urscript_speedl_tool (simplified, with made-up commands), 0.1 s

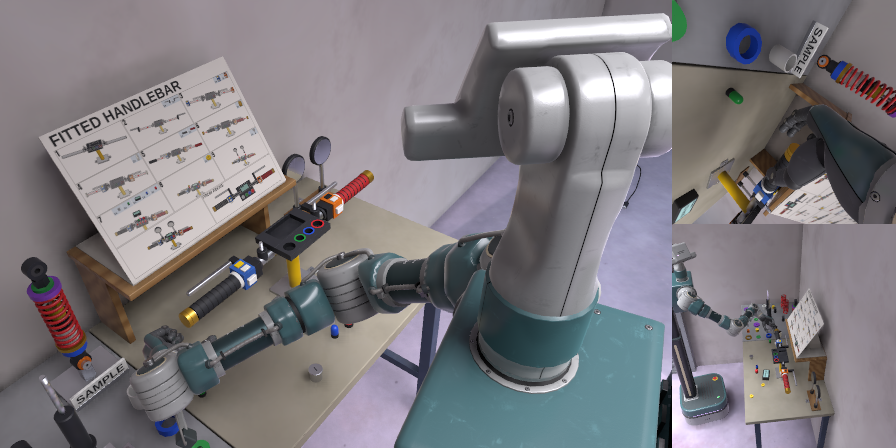R -287 792 660, 39 36 85, -89 39 24, 58, tips 15 11 124, 23 84 125, 6 85 125, -10 41 66, -21 39 60. Base. Camera 924, -2 62 78, 100 3 0

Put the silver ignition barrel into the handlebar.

speedl(in_tool([0.110, -0.119, 0.072, -0.41, 0.96, -0.31]), a=5)
rq_move(131)
set_thumb([0.001, -0.012, 0.001])
set_index([0.000, 0.024, 0.000])
set_middle([0.000, 0.019, 0.000])
set_ring([0.000, 0.000, 0.000])
set_little([0.000, 0.000, 0.000])
set_base([0.000, 0.000, 0.00])
